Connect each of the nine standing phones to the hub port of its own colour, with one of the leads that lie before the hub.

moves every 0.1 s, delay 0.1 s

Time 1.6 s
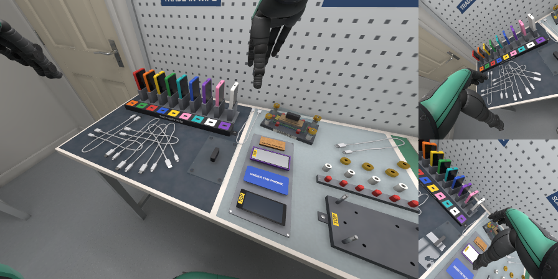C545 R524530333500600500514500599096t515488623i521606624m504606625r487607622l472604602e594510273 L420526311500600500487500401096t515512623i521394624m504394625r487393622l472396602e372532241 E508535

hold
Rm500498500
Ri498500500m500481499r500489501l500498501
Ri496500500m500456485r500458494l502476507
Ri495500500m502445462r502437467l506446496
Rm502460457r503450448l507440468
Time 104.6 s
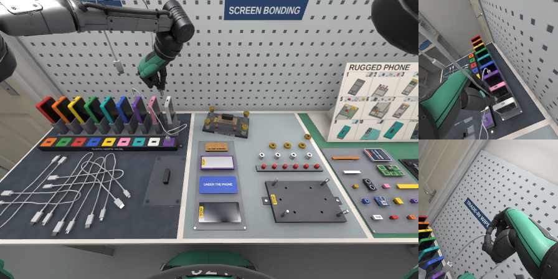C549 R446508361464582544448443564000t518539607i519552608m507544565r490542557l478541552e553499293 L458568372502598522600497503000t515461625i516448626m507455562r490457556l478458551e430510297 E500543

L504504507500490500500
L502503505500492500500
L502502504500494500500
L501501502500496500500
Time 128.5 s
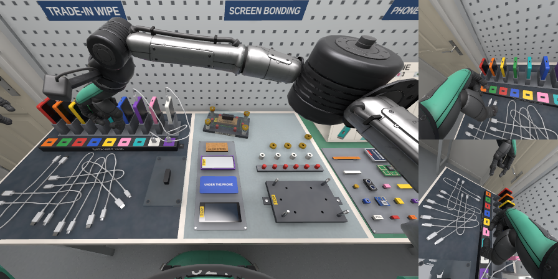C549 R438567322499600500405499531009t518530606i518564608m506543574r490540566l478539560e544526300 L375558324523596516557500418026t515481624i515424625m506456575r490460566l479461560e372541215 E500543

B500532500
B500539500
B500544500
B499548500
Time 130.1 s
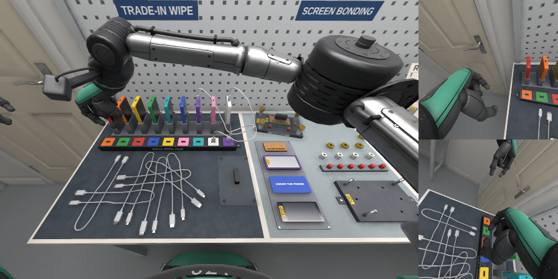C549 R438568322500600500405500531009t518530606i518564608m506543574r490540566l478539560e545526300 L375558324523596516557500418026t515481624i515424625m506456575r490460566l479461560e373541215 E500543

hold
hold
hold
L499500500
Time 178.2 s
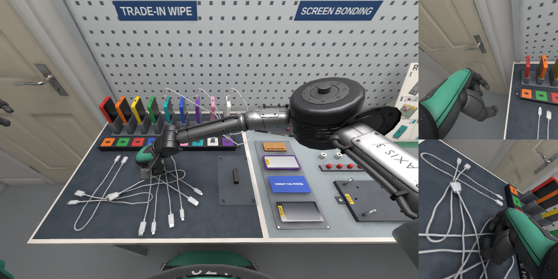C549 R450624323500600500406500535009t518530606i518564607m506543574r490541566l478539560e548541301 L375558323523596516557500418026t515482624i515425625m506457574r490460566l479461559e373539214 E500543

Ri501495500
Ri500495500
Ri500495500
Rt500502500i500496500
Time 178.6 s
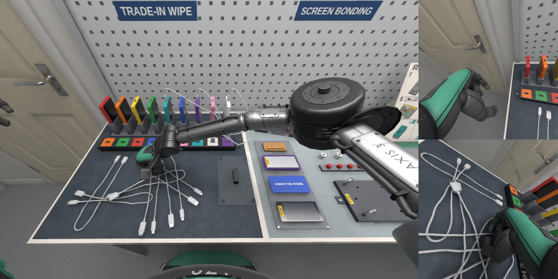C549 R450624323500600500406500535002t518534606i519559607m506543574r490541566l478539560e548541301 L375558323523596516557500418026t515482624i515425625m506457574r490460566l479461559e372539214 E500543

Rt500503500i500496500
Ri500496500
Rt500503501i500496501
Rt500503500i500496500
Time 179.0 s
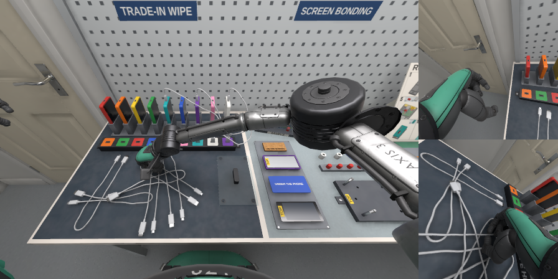C549 R450624323500600500406500535000t518536606i519555607m506543574r490541566l478539560e548541301 L375558323523596516557500418026t515482624i515425625m506457574r490460566l479461559e373539214 E500543

Rt500503500i501496500
Rt500504500i501495500
Rt500504500i501495499
Rt500500499i500499500
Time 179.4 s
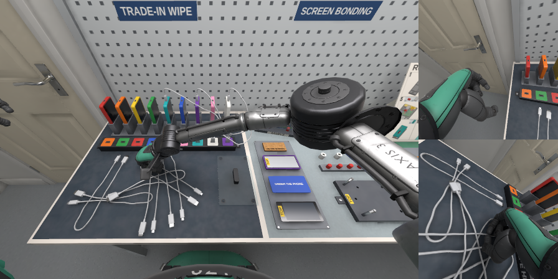C549 R450624323500600500406500535000t518538607i519553608m506543574r490541566l478539560e548541301 L375558323523596516557500418026t515482624i515425625m506457574r490460566l479461559e373539214 E500543

Rt500503498i500497498m500500499r500500499l501500499
Rt500505497i500495497m500500497r500500497l501500497
hold
R501503500m500500497r500500497l501500497
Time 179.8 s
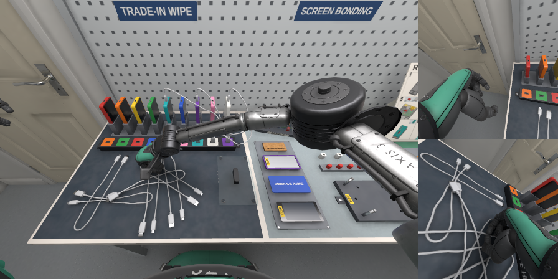C549 R450624323500600500406500535000t518538606i519552607m506543573r490541565l479539558e548541301 L375558323523596516557500418026t515482624i515425625m506457574r490460566l479461559e373539214 E500543

Rm500500497r500500497
Rm500500497l500500498
Rm500500497r500500497l500500498
R501501500m500500497l500501498
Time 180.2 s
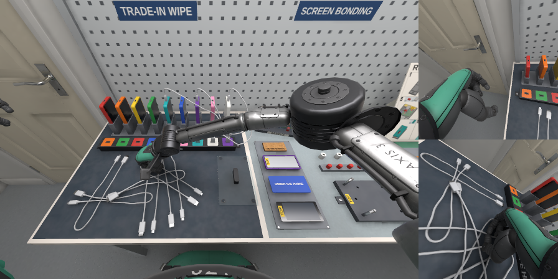C549 R450624323500600500406500535000t518538606i519552607m506543569r490540561l479539555e548541301 L375558323523596516557500418026t515482624i515425625m506457574r490460566l479461559e373539214 E500543

R501498500m500500497r500501498
R501494500m500501498r500501498l500501499
R501490500i501496498l500501499
R500488499m500501499r499501499
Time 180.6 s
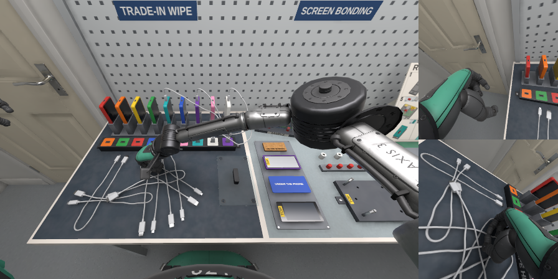C549 R450623323500600500406500535000t518538606i519552608m506544565r490541559l479540553e549540301 L375558323523596515557500418026t515482624i515425625m506457574r490460566l479461559e373539214 E500543

R499486498499500500500
R498485494496501502500
R496487488492501503500
R494486481489502504500
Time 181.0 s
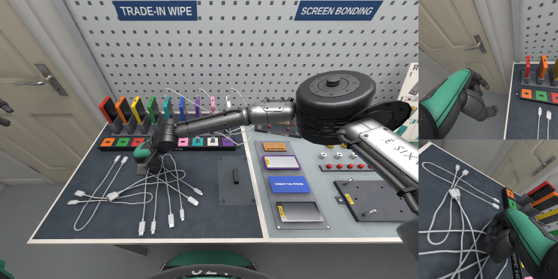C549 R450617322499600498407500536000t518538606i519552608m506545564r490542558l478541552e550538301 L375558323523596515557500418026t515482624i515425625m506457574r490460566l479461559e373539214 E500543

R490481475486502505500e504499500
R488473472488502505500
R486464474493502503500
R487458478499503501500
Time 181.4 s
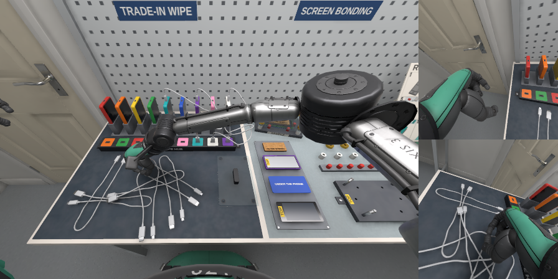C549 R445610312492598482408500538000t518538606i519552608m506545564r490542558l478541552e551537301 L375558323523596515557500418026t515482624i515425625m506457574r490460566l479461559e373539214 E500543

R489454482504504499500e494465499
R492451487508505499500e495459497
R496450491511506500500
R499450495512507501500
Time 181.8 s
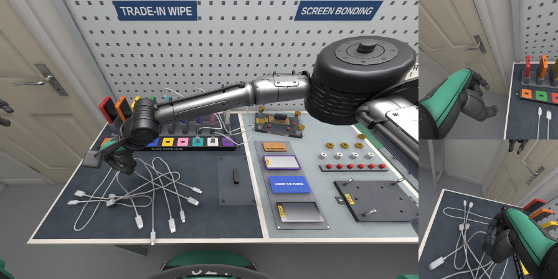C549 R441592305491599486410498544000t518538606i519552608m506545564r490542558l478541552e550525301 L375558323523596515557500418026t515482624i515425625m506457574r490460566l479461559e373539214 E500543

R501450499512507501500
R502450502511507502500e503467491
R504450505509506503500e506471491
R505450507506506504500e512476492
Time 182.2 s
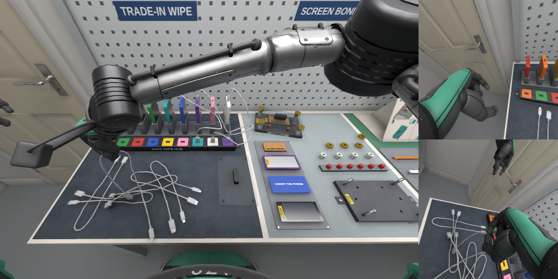C549 R440571305488599504415488551000t518538606i519552608m506545564r490542558l478541552e551511298 L375558323523596515557500418026t515482624i515425625m506457574r490460566l479461559e373539214 E500543

R505450509504505504500e512479492
R506451510503505504500e511481492
R506451510503505505500e511483492
R505452510503505505500
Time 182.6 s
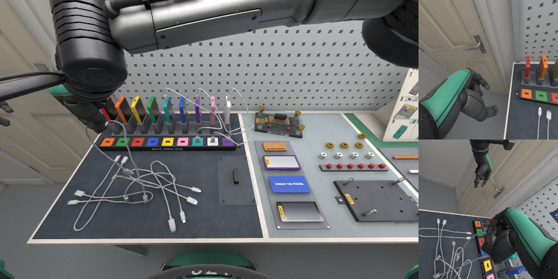C549 R442551309483598512420479556000t518538606i519552608m506545564r490542558l478541552e555502294 L375558323523596515557500418026t515482624i515425625m506457574r490460566l479461559e373539214 E500543

R505456509503504504500
R505460508503504503500
R504465507503504503500
R503470506502503503500e503489493
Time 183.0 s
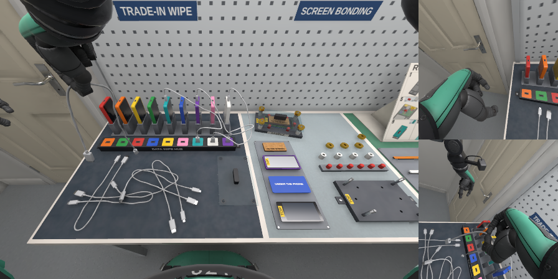C549 R444533313479596518425472560000t518538606i519552608m506545564r490542558l478541552e559497292 L375558323523596515557500418026t515482624i515425625m506457574r490460566l479461559e373539214 E500543

R503477505502502502500
R502481504502502502500
R501487502
R501492501
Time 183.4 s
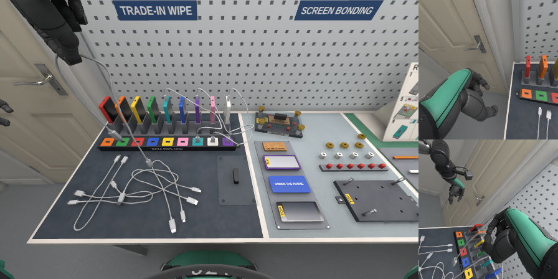C549 R445522315476595521428468562000t518538606i519552608m506545564r490542558l478541552e560493289 L375558323523596515557500418026t515482624i515425625m506457574r490460566l479461559e373539214 E500543

R501496501
hold
hold
R500500500
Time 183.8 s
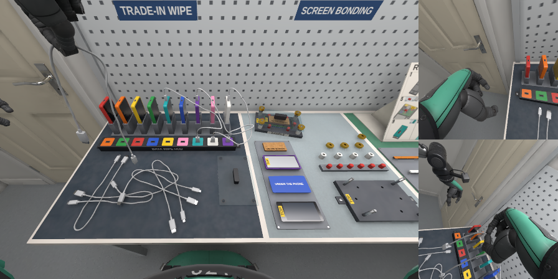C549 R446520315476595522429467562000t518538606i519552608m506545564r490542558l478541552e560492289 L375558323523596515557500418026t515482624i515425625m506457574r490460566l479461559e373539214 E500543

hold
hold
hold
hold
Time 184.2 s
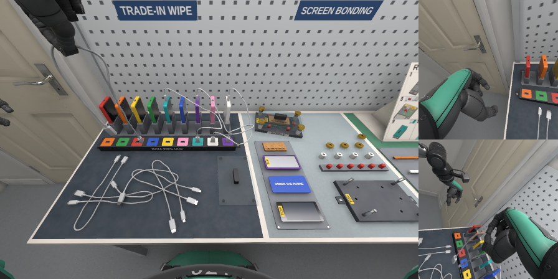C549 R445520316476595522429467562000t518538606i519552608m506545564r490542558l478541552e560492289 L375558323523596515557500418026t515482624i515425625m506457574r490460566l479461559e373539214 E500543

hold
hold
hold
hold
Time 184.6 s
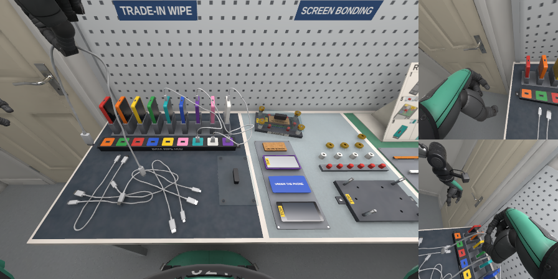C549 R445520315476595522429467562000t518538606i519552608m506545564r490542558l478541552e560492289 L375558323523596515557500418026t515482624i515425625m506457574r490460566l479461559e373539214 E500543

hold
hold
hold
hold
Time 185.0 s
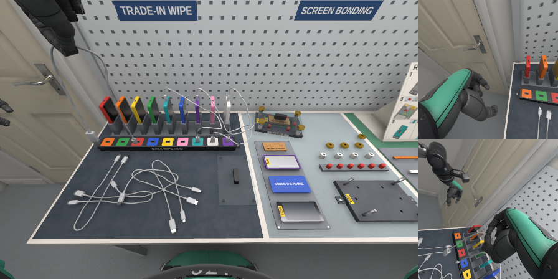C549 R445520315476595522429467562000t518538606i519552608m506545564r490542558l478541552e560492289 L375558323523596515557500418026t515482624i515425625m506457574r490460566l479461559e373539214 E500543

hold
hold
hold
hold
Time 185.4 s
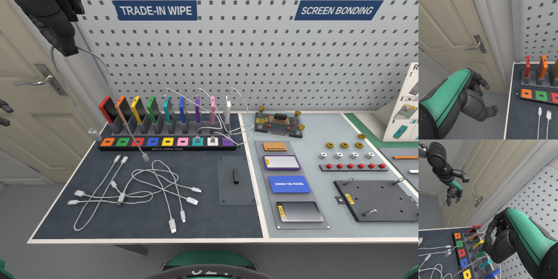C549 R445520315476595522429467562000t518538606i519552608m506545564r490542558l478541552e560492289 L375558323523596515557500418026t515482624i515425625m506457574r490460566l479461559e373539214 E500543

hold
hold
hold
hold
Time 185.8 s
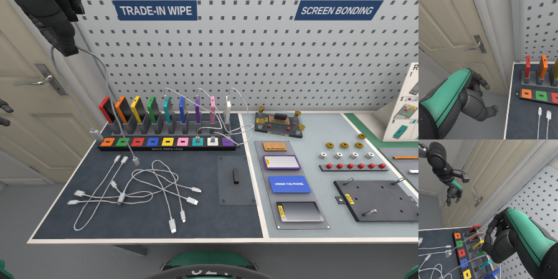C549 R445520315476595522429467562000t518538606i519552608m506545564r490542558l478541552e560492289 L375558323523596515557500418026t515482624i515425625m506457574r490460566l479461559e373539214 E500543

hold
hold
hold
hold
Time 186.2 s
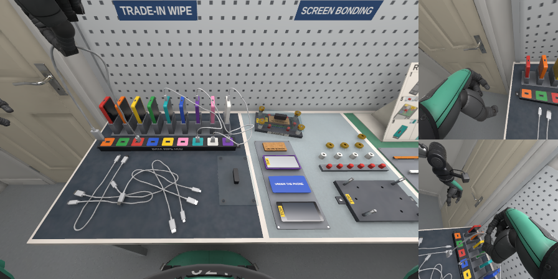C549 R445520315476595522429467562000t518538606i519552608m506545564r490542558l478541552e560492289 L375558323523596515557500418026t515482624i515425625m506457574r490460566l479461559e373539214 E500543

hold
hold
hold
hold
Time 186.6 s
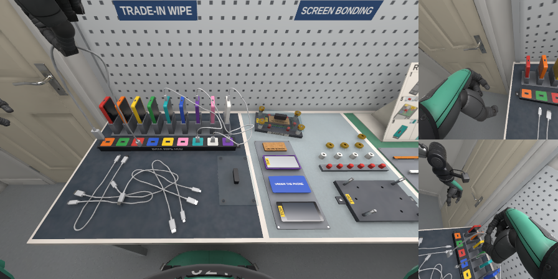C549 R445520315476595522429467562000t518538606i519552608m506545564r490542558l478541552e560492289 L375558323523596515557500418026t515482624i515425625m506457574r490460566l479461559e373539214 E500543

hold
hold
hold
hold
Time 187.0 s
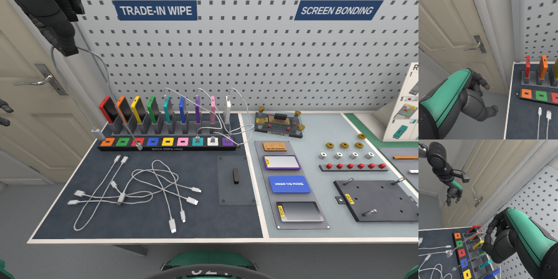C549 R445520315476595522429467562000t518538606i519552608m506545564r490542558l478541552e560492289 L375558323523596515557500418026t515482624i515425625m506457574r490460566l479461559e373539214 E500543

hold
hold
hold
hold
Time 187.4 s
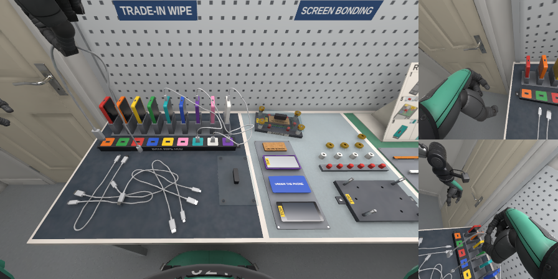C549 R445520315476595522429467562000t518538606i519552608m506545564r490542558l478541552e560492289 L375558323523596515557500418026t515482624i515425625m506457574r490460566l479461559e373539214 E500543

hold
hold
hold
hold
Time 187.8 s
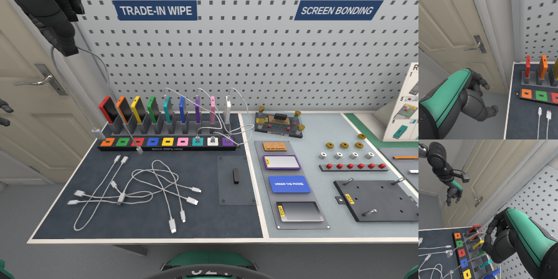C549 R445520315476595522429467562000t518538606i519552608m506545564r490542558l478541552e560492289 L375558323523596515557500418026t515482624i515425625m506457574r490460566l479461559e373539214 E500543

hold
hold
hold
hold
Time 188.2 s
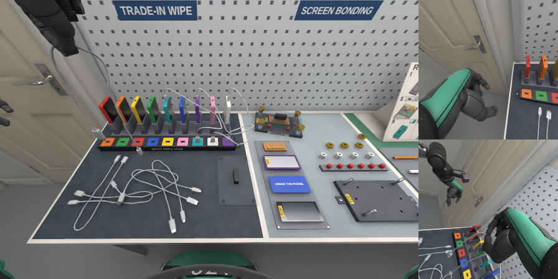C549 R445520315476595522429467562000t518538606i519552608m506545564r490542558l478541552e560492289 L375558323523596515557500418026t515482624i515425625m506457574r490460566l479461559e373539214 E500543

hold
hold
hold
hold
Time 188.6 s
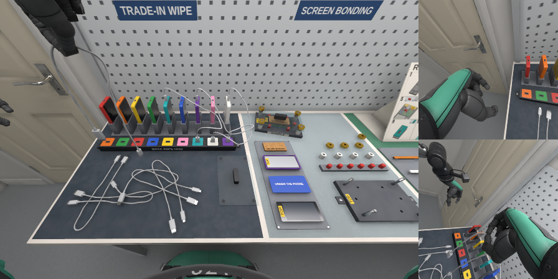C549 R445520315476595522429467562000t518538606i519552608m506545564r490542558l478541552e560492289 L375558323523596515557500418026t515482624i515425625m506457574r490460566l479461559e373539214 E500543

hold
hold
R503497505501501501500 L510500501500499500500
R506493510502502502500 L522500502
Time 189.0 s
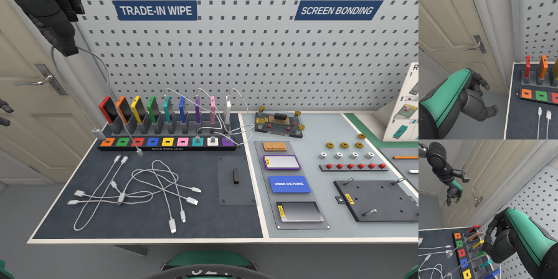C549 R445520315476595522429467562000t518538606i519552608m506545564r490542558l478541552e560492289 L375558323523596515557500418026t515482624i515425625m506457574r490460566l479461559e373539214 E500543

R510489517502502503500 L537501503500499500500
R513485522503502503500 L547501504500499500500
R517481529504503504500 L552501505500499500500
R519478534505504505500e515501498 L552501505500499500500
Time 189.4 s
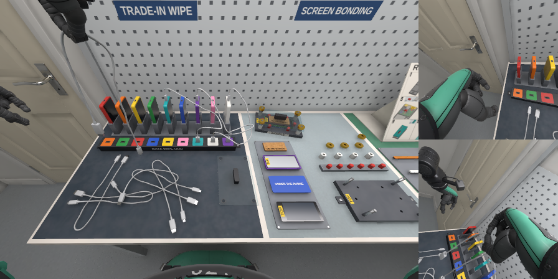C549 R449516322473593525432463563000t518538606i519552608m506545564r490542558l478541552e563493289 L388558324522596516558500419026t515482624i515425625m506457574r490460566l479461559e372537216 E500543

R520477536505505505500e515501498 L551502505500499500500
R520477536505505505500e513501498 L551502505500498500500
R519477535505504505500 L551501505
R518480533505503505500 L552502505
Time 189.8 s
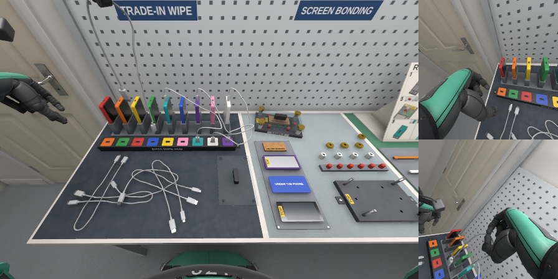C549 R457507336469589533438455564000t518538606i519552608m506545564r490542558l478541552e569494289 L409559327522596517560501420026t515482624i515425625m506457574r490460566l479461559e371534226 E500543

R517481529505503505500 L551501505499499499500
R514484525504503504500 L551501505499498500500
R511486520503503503500e502502501 L551501505500498500500e511483548
R509489516503502502500e502499499 L551502504e515482548
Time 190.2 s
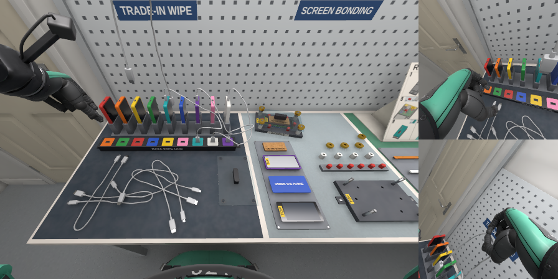C549 R463499348465585540444447564000t518538606i519552608m506545564r490542558l478541552e572496289 L430560328521596517562500421026t515482624i515425625m506457574r490460566l479461559e372529243 E500543

R507492511502502502500 L547501504500499500500e518482545
R505494507 L544502504500499500500
R502496504501501501500 L537501504
L531501503500499499500
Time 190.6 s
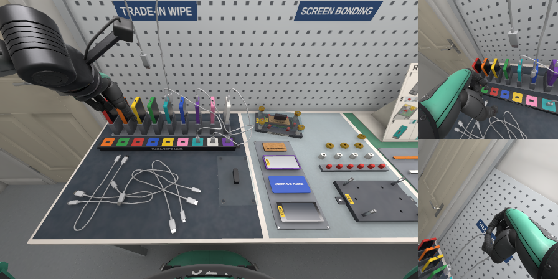C549 R466496354464583543447444564000t518538606i519552608m506545564r490542558l478541552e573496289 L449561330521596517563500422026t515482624i515425625m506457574r490460566l479461559e380522262 E500543

L522500502
R500500499 L515500501
L508500500500500500500
hold
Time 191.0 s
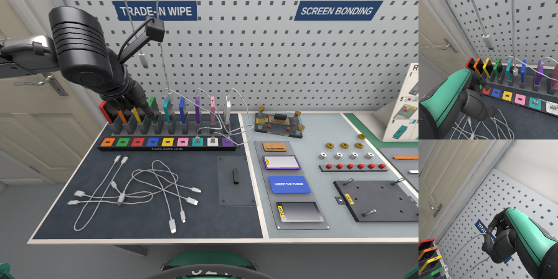C549 R466496354464582544448443563000t518538606i519552608m506545564r490542558l478541552e573496289 L460561331521596518564500423026t515482624i515425625m506457574r490460566l479461559e386520271 E500543

hold
hold
hold
hold
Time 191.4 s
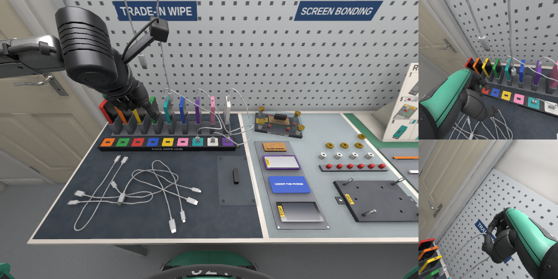C549 R467496354464582544448443563000t518538606i519552608m506545564r490542558l478541552e573496289 L460561331521596518564500423026t515482624i515425625m506457574r490460566l479461559e386520272 E500543

L499499500
hold
hold
L500500500
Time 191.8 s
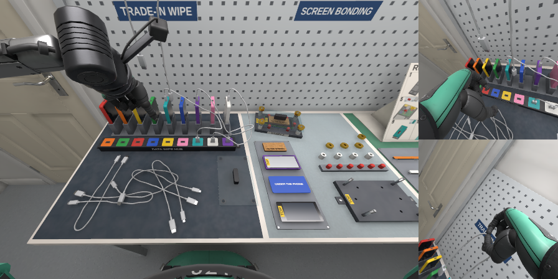C549 R467496354464582544448443563000t518538606i519552608m506545564r490542558l478541552e573496289 L460561331521596518564500423026t515482624i515425625m506457574r490460566l479461559e386520272 E500543

hold
B500499500
B500491500
B501477500
B502463500
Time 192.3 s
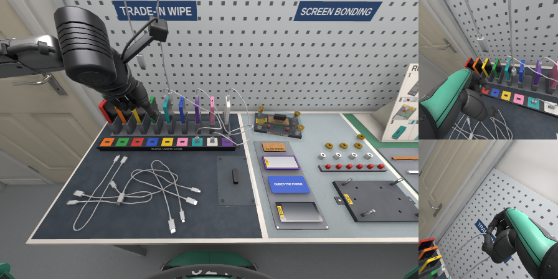C549 R467496354464583544447444563000t518538606i519552608m506545564r490542558l478541552e573496289 L461562331522596518564500423026t515482624i515425625m506457574r490460566l479461559e387520272 E500543

B502454499
B502453499
B502460499
B501475500
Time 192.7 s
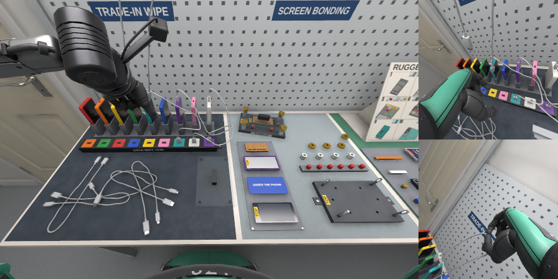C549 R467495354463582544448443564000t518538606i519552608m506545564r490542558l478541552e569496289 L460561331521596517564500423026t515482624i515425625m506457574r490460566l479461559e382520271 E500543

hold
hold
hold
hold
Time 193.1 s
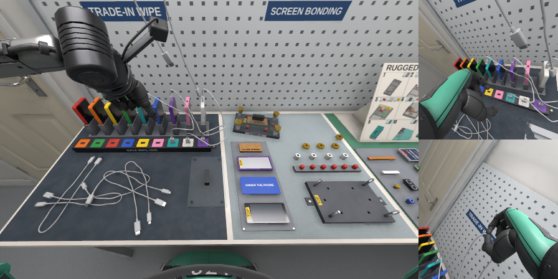C549 R467496354464582544447443563000t518538606i519552608m506545564r490542558l478541552e574496289 L460561331521596518564500423026t515482624i515425625m506457574r490460566l479461559e387520272 E500543

hold
hold
hold
hold
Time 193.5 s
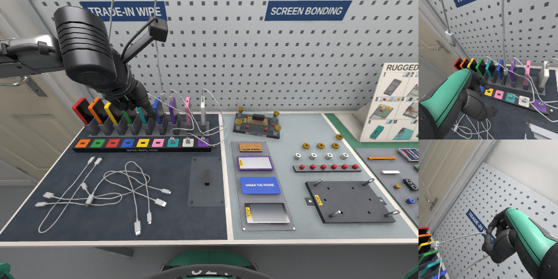C549 R467496354464582544448443564000t518538606i519552608m506545564r490542558l478541552e572496289 L460561331521596518564500423026t515482624i515425625m506457574r490460566l479461559e385520272 E500543

hold
hold
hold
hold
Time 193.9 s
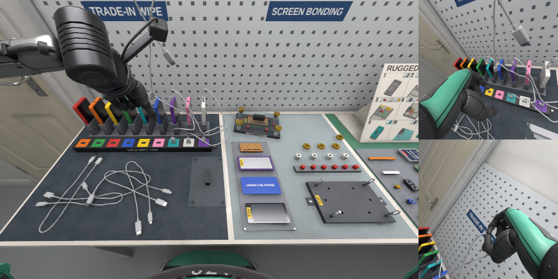C549 R467496354464582544448443563000t518538606i519552608m506545564r490542558l478541552e573496289 L460561331521596518564500423026t515482624i515425625m506457574r490460566l479461559e387520272 E500543

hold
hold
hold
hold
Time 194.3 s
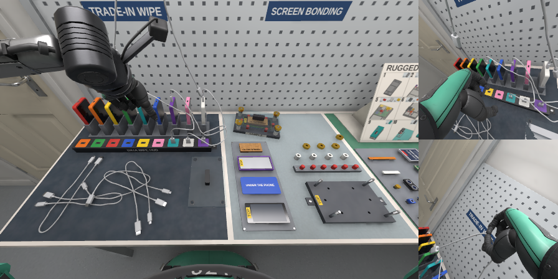C549 R467496354464582544448443563000t518538606i519552608m506545564r490542558l478541552e573496289 L460561331521596518564500423026t515482624i515425625m506457574r490460566l479461559e386520272 E500543

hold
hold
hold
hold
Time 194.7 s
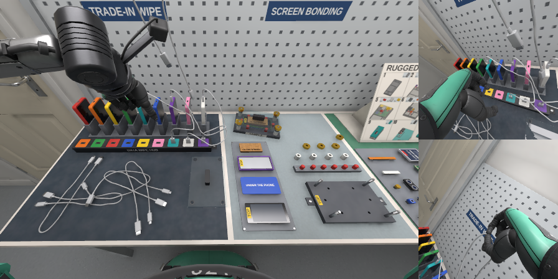C549 R467496354464582544448443563000t518538606i519552608m506545564r490542558l478541552e573496289 L460561331521596518564500423026t515482624i515425625m506457574r490460566l479461559e386520272 E500543

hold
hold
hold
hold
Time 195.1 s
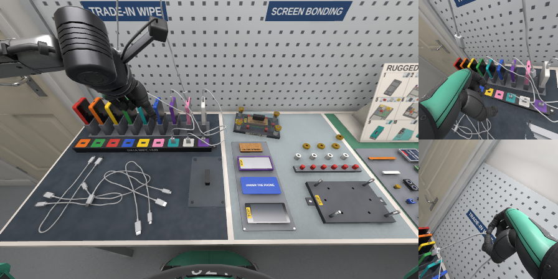C549 R467496354464582544448443563000t518538606i519552608m506545564r490542558l478541552e573496289 L460561331521596518564500423026t515482624i515425625m506457574r490460566l479461559e386520272 E500543

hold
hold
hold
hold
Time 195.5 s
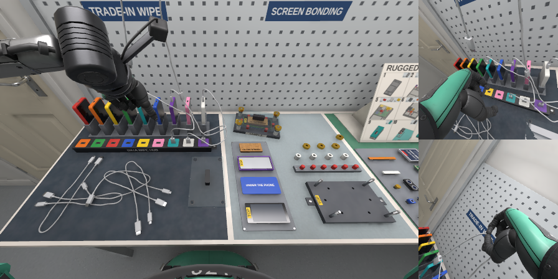C549 R467496354464582544448443563000t518538606i519552608m506545564r490542558l478541552e573496289 L460561331521596518564500423026t515482624i515425625m506457574r490460566l479461559e386520272 E500543

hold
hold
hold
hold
